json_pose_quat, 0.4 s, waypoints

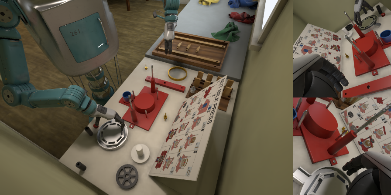R 456 -159 850, 0 -13 -99, 69 72 -10, 96, tips 15 -12 123, 21 106 124, 4 106 125. L 378 317 980, 0 0 -100, -70 71 0, 27, tips 15 -25 125, 21 -67 126, 4 -67 126. Base. Camera 862 -243 1482, -49 39 -78, 68 73 -6
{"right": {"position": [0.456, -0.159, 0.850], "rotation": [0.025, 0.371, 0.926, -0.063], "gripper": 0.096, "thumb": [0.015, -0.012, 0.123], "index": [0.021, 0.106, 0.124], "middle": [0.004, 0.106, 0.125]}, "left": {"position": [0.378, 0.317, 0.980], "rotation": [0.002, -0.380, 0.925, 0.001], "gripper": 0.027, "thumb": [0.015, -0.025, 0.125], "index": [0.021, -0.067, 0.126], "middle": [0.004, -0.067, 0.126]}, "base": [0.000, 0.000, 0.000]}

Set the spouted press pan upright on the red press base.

{"right": {"position": [0.516, -0.206, 0.841], "rotation": [-0.044, 0.460, 0.882, -0.096]}, "left": {"position": [0.378, 0.220, 1.019], "rotation": [0.009, -0.290, 0.957, 0.001], "gripper": 0.014, "thumb": [0.015, -0.032, 0.124], "index": [0.021, -0.060, 0.125], "middle": [0.004, -0.062, 0.125]}}
